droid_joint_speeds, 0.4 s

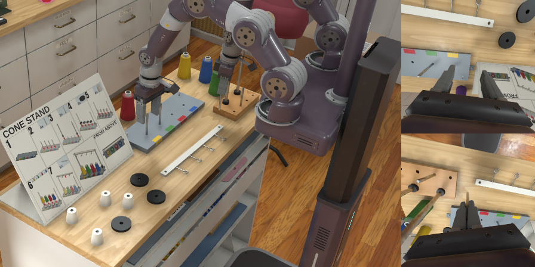R joints -15 40 13 121 36 0 -41, 380 -100 119, 8 3 -100, -33 94 0, 7. L joints 3 44 18 91 -1 27 -7, 487 210 131, 1 1 -100, 10 100 1, 60. Torso joints 876. Base. Camera -371 1495 1188, 37 -72 -59, -85 -51 9

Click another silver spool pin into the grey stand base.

[-0.05, 0.57, -0.93, 0.24, -1.18, 0.13, 1.23, 1.00, 0.00, 0.00, 0.00, 0.00, 0.00, 0.00, 0.00, 0.36, 0.000, 0.000, 0.000, 0.000]
